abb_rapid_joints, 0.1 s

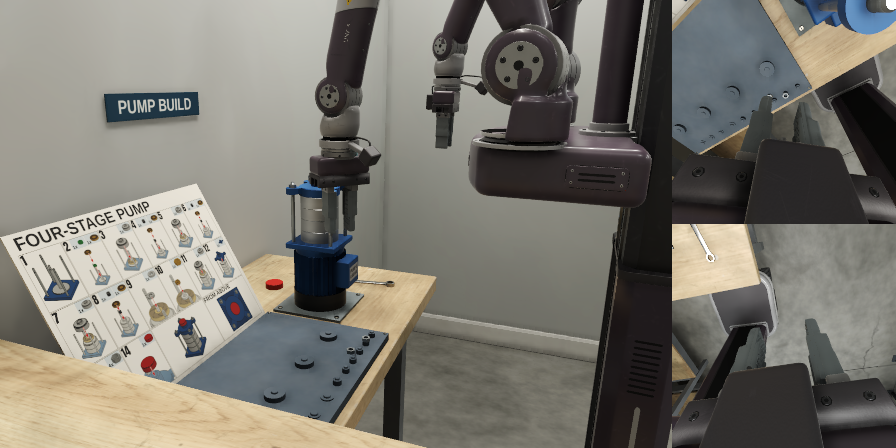R joints 25 0 24 129 1 26 -29, 288 -294 1043, 1 0 -100, 6 -100 0, 44. L joints -3 18 37 112 1 14 -39, 354 171 938, -1 0 -100, -66 -75 1, 26. Torso joints 782. Base. Camera -24 996 1180, 41 -88 -26, -91 -42 0
T_ROB_R: MoveAbsJ [25.2,-0.1,24.4,129.5,0.9,25.6,-29.3], vmax, fine, tool0;
T_ROB_R: g_MoveTo 44.4;
T_ROB_L: MoveAbsJ [-3.2,18.3,37.0,111.5,1.1,13.6,-39.2], vmax, fine, tool0;
T_ROB_L: g_MoveTo 25.9;
Set_torso [781.8];
Set_base [0.0,0.0,0.0];

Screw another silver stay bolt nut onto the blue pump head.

T_ROB_R: MoveAbsJ [25.1,-0.1,24.4,129.5,0.8,25.6,-29.2], vmax, fine, tool0;
T_ROB_L: MoveAbsJ [-0.9,22.5,42.7,111.8,1.4,3.1,-27.9], vmax, fine, tool0;
